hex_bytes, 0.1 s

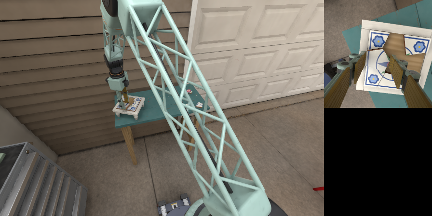R -280 672 748, 0 100 0, 22 0 98, 58. Camera 800, 0 69 72, 100 0 0

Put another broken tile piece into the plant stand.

800800800800800800BAA
